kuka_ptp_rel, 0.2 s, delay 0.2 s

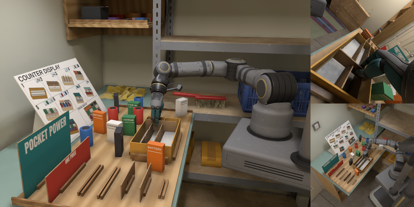R joints 54 87 91 98 -50 70 -65, 447 117 71, -2 8 -100, -22 97 8, 0, tips 13 32 104, 14 43 105, 6 38 56. Torso joints 513. Base. Camera 5 933 461, 46 -83 -32, -87 -48 1

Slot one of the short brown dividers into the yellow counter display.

GRIP(0.3)
